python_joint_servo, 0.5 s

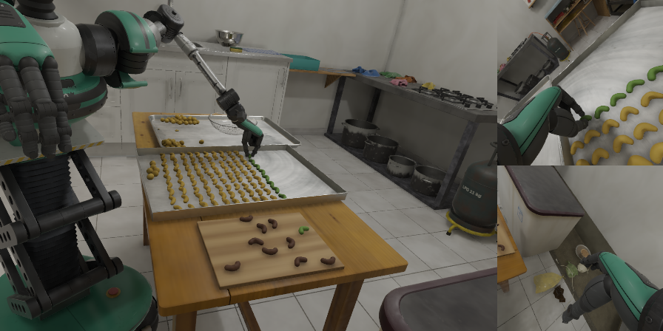R joints 97 52 -50 122 69 -105 58, 488 -167 337, 0 0 -100, 100 0 0, 96, tips 15 -12 123, 21 106 124, 4 106 125, -13 107 122, -28 104 102. L joints 79 131 -107 122 36 -37 85, 230 615 23, -2 1 -100, -52 -85 0, 0, tips 15 -37 125, 16 -57 126, 7 -44 67, -10 -41 59, -21 -40 53. Torso joints 160. Base. Camera 903 -307 490, -54 74 -41, 76 63 13
right.servo_j([1.685, 0.908, -0.866, 2.129, 1.212, -1.840, 1.009])
right.gripper.move(0.096)
right.move_thumb(0.015, -0.012, 0.123)
right.move_index(0.021, 0.106, 0.124)
right.move_middle(0.004, 0.106, 0.125)
right.move_ring(-0.013, 0.107, 0.122)
right.move_little(-0.028, 0.104, 0.102)
left.servo_j([1.384, 2.292, -1.859, 2.134, 0.621, -0.649, 1.481])
left.gripper.move(0.000)
left.move_thumb(0.015, -0.037, 0.125)
left.move_index(0.016, -0.057, 0.126)
left.move_middle(0.007, -0.044, 0.067)
left.move_ring(-0.010, -0.041, 0.059)
left.move_little(-0.021, -0.040, 0.053)
torso.move(0.160)
base.move(0.000, 0.000, 0.000)

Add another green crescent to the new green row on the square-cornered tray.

left.servo_j([1.388, 2.285, -1.865, 2.129, 0.613, -0.651, 1.486])
left.gripper.move(0.007)
left.move_thumb(0.015, -0.029, 0.125)
left.move_index(0.016, -0.064, 0.127)
left.move_middle(0.007, -0.044, 0.068)
left.move_ring(-0.010, -0.041, 0.060)
left.move_little(-0.021, -0.040, 0.054)
